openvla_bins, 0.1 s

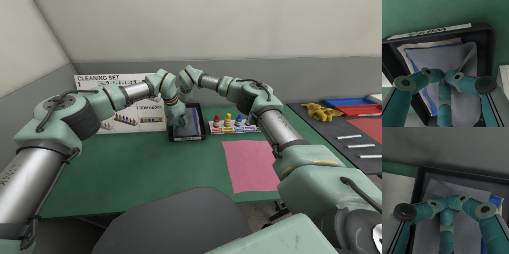R -61 -145 768, -23 30 93, 92 39 10, 2, tips 0 -8 146, 10 5 147, -6 6 146. L -50 -15 640, 19 61 77, -89 44 -12, 3, tips 0 8 146, 9 -5 147, -8 -6 147. Base. Head -17 43. Camera 506, 0 -73 -69

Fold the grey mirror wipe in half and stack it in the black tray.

132 130 130 128 129 127 0 128 128 128 128 128 128 128 128 128 131 129 131 128 128 128 0 128 128 128 128 128 128 128 128 128 128 128 128 128 128
